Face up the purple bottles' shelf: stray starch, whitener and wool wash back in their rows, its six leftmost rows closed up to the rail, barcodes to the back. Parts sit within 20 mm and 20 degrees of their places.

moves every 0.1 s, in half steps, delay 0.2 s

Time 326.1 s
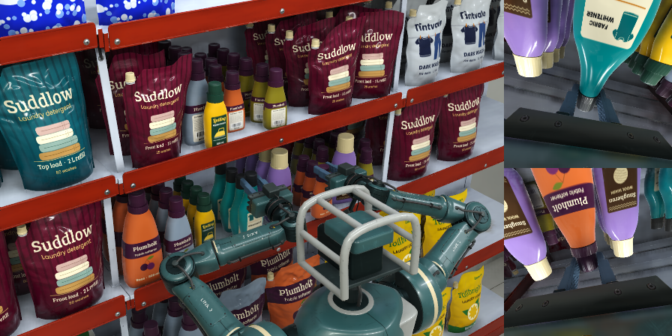C529 R550727678443506582418500443032e652753641 L498723649449487585414500449033e457749579

hold
hold
hold
hold
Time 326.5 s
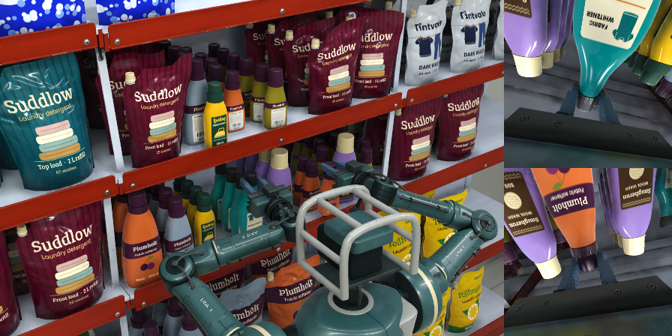C529 R553728679443506582418500443032e653755640 L498723649449487585414500449033e457749579

R490498510502496501500 L500504500
R479498521502494501500 L500512500
R477502526 L499520502502500501500
R480508523500498500500 L500524500
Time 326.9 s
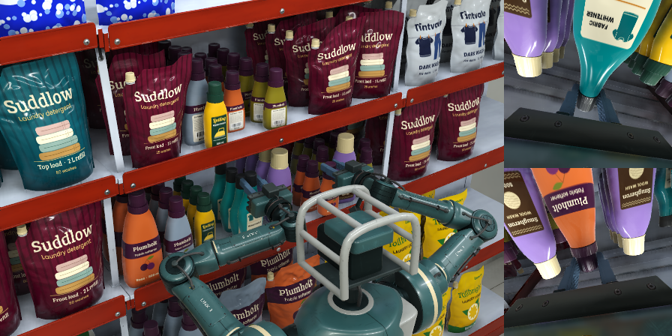C529 R551727681442505581419500442032e652755641 L498724648449487585414500449033e456750579

R489520517500498500500 L500524500
R495532509 L500518500
R499530502 L500510500
R500520500 L500508500
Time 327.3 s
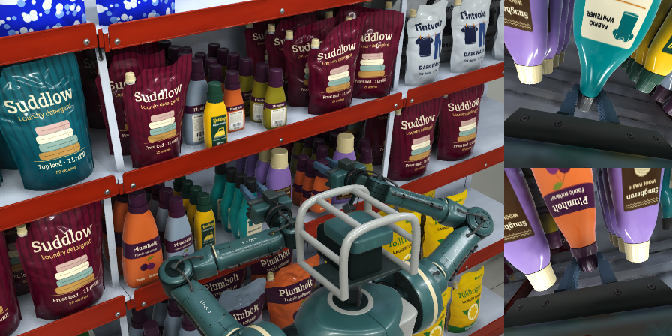C529 R548731685440505580420500440032e651755642 L498729649449486585414500449033e456753579

R501510498
R500504500500500500530 L500504500499500502523
L499504502
hold
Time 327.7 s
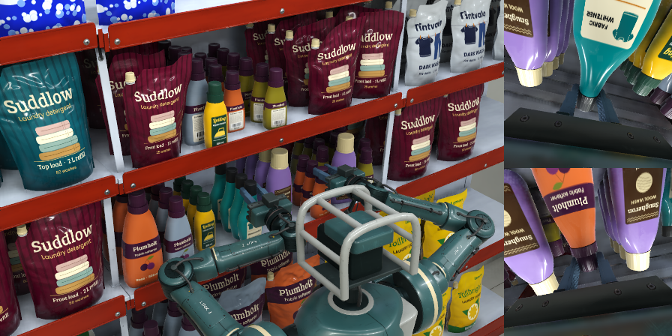C529 R548734685440505580420500440032e652757642 L498730648449486585414501449033e456753579

hold
hold
hold
hold
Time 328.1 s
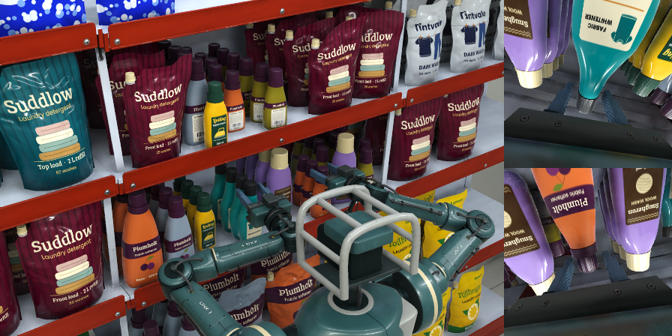C529 R548735685440505580420500440062e652757642 L498730649449486585414500449056e455753579

hold
R509494489 L509498487
R520488477 L519492469e508484502
R538478464500504500500 L525476450e509472500
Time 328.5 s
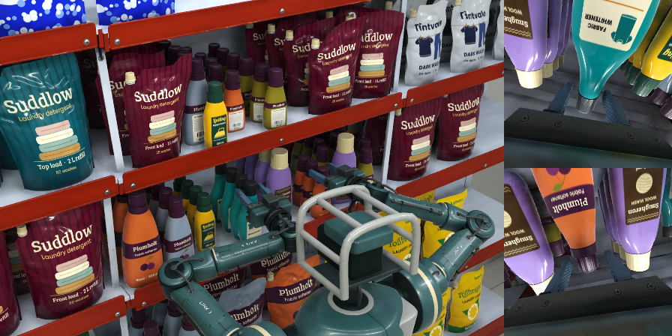C529 R548735685440505580420500440062e652757641 L498730648449486585414500449056e456753579

R553472458502508501513 L523456437498500499508e510466499
R558466473502514501500 L512428438497500496500e511454492
R562466495502520501500 L499402444496500495500e507444483
R563466523504526502500 L486386456495500497500e504440477
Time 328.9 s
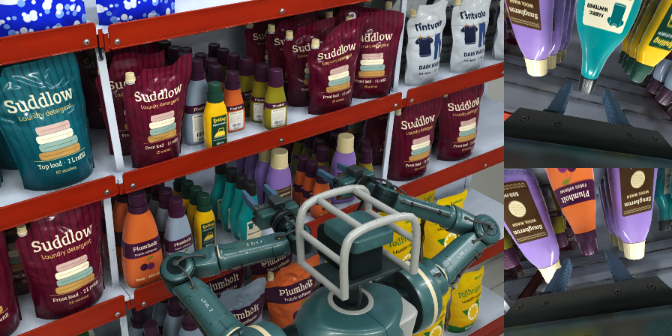C529 R557729678443504582418500443070e656759637 L503724637450487585414500449061e458746578

R561466543505530503500 L475380466495500497500e502442471
R549470552503526502500 L470376472495500497500e504442468
R534478551502520501500 L466376474495500497500e507442467
R516486541503514499500 L466376474497500496500e511442467
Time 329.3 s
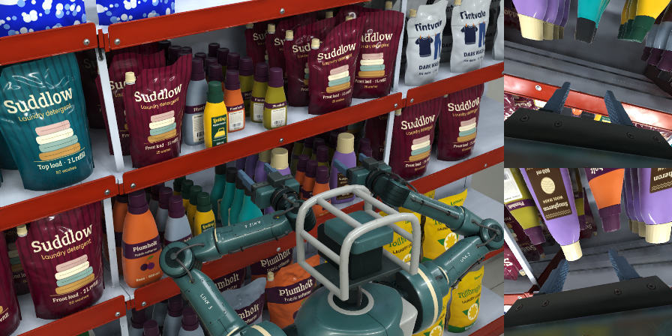C529 R570722684460501592408500460075e657759637 L499699629449492586414500449064e459733573

R503496527 L467378477497500496500e517442466
R498500515 L467380477497500498500e524442465
R500498504 L470382476497502498500e530442466
L473398478497502498500e531448469
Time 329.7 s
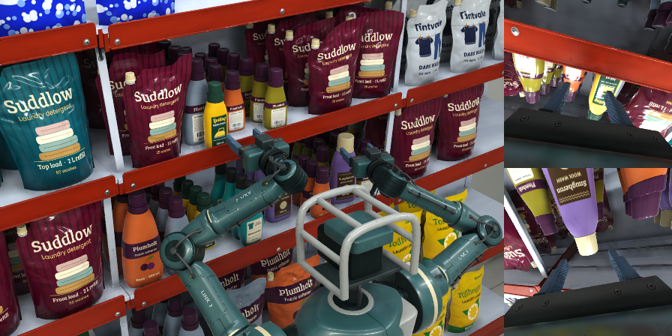C529 R572720691467500595405501467075e656758638 L492673624449496586414500449064e463720565

L477418483498500499500
L485444490
L491466495501500498500
L494484499
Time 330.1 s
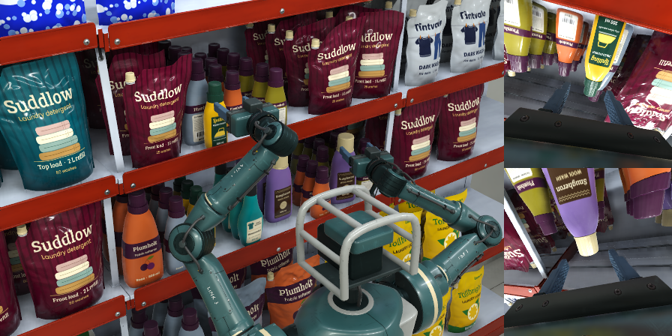C529 R572720691467500595405501467075e656758638 L486653620449500586414500449064e469711560

hold
L500500500
hold
R499500502 L499500502
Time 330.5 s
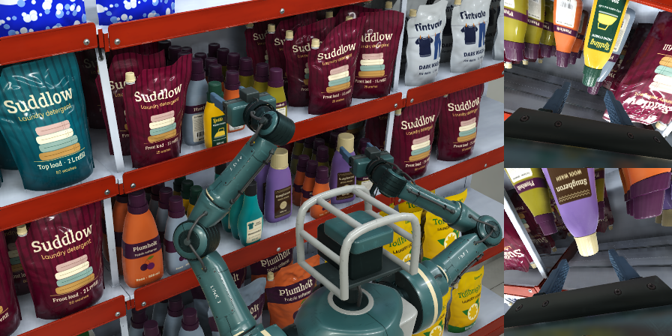C529 R572720691467500595405501467075e656758638 L485650620449500586414500449064e470710559

R495500513499502502500 L493500512499498502500
R489500528 L484500525
R484502546 L473500540
R481502556 L467500548
R480500553 L469500544
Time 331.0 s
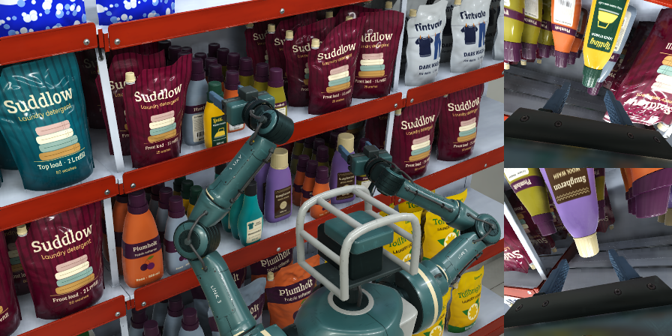C529 R571720695468500595405500468075e654756640 L483650623449500586414500449064e470711561

R486500542 L475500537
R491500529e493492505 L484500525500500500500
R495498518e497490501 L490498515
hold
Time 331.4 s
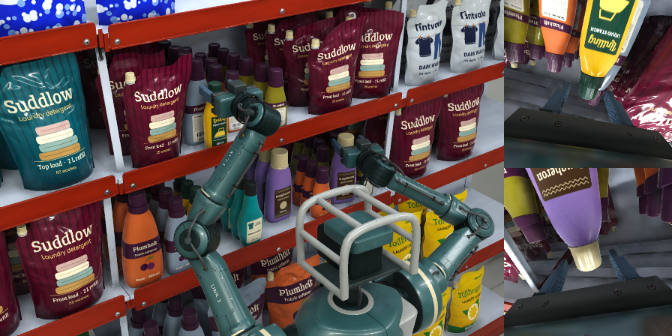C529 R567720706468500595405500468075e651754642 L477650632449500586414499449064e470713563

hold
R500502500
R500502500500500500460 L500500500500500500460
R500500500500500500460 L500500500500500500460
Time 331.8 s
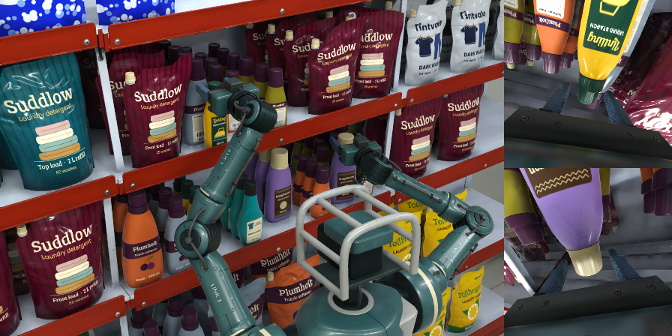C529 R567719707468500595405500468075e651754642 L476650633449500586414499449064e470713563

R500500500500500500460 L500500500500500500460
R500500500500500500460 L500500500500500500460
R500500500500500500460 L500500500500500500460
R500500500500500500490 L500500500500500500466
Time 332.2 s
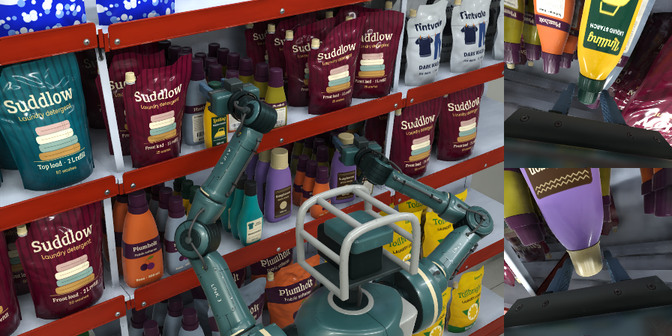C529 R567720707468500595405500468048e651754642 L476650633449500586414499449038e470713563

R500500500500500500490
R500500500500500500490
hold
hold
